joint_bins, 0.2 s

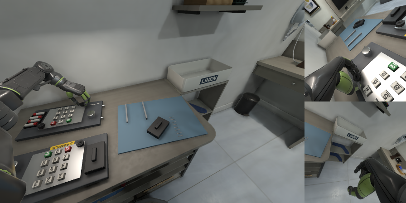R joints 137 90 -95 122 93 -94 32, 351 -383 235, -1 0 -100, 100 0 -1, 28, tips 15 17 124, 15 77 125, 6 43 74, -10 40 66, -21 39 60. L joints 88 60 -87 41 125 -92 -93, 499 494 46, -1 1 -100, -27 96 1, 25, tips 15 -27 124, 24 -67 125, 5 -67 125, -10 -43 56, -22 -42 51. Torso joints 291. Base. Head 10 41. Camera 104 15 469, 75 14 -65, 18 -98 0

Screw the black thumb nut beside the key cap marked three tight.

128 128 128 128 128 128 128 76 128 128 128 128 128 128 128 128 128 128 128 128 128 128 128 125 162 129 188 119 186 207 76 128 129 128 128 128 128 128 128 128 128 129 129 128 128 129 128 128 128 128 128 128
